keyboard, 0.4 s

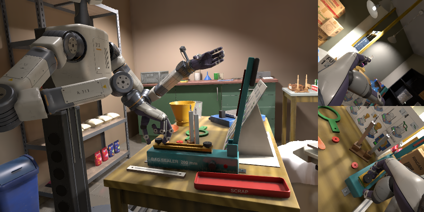R -23 230 724, 0 100 0, 99 0 13, 38, tips 15 21 124, 24 77 126, 6 72 125, -10 40 66, -22 39 60. L 221 -62 1012, -6 -12 -99, -97 22 4, 96, tips 15 12 123, 21 -106 124, 4 -106 125, -13 -107 122, -28 -104 102. Base. Camera 317, -1 16 99, 100 6 0

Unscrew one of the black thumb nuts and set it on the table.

R> d9 w7 x2 index -1 -5 -1
